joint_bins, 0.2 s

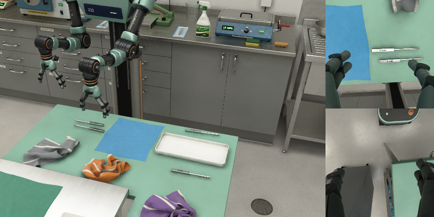R joints -1 -9 115 -10 -114 -94, 400 -205 958, 0 0 -100, 0 100 0, 126, tips 0 -75 146, 12 74 147, -12 74 147. L joints 35 -8 69 -6 -105 89, 592 176 983, 0 0 -100, -6 -100 0, 106, tips 0 62 146, 12 -61 147, -12 -61 147. Torso joints 860. Base. Camera 1752 934 1884, -79 -28 -55, -35 94 1

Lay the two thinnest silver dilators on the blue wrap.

128 128 128 129 128 128 255 128 128 128 128 128 128 128 128 128 126 127 132 127 126 111 185 128 127 128 128 134 128 128 134 128 128 128 128 128
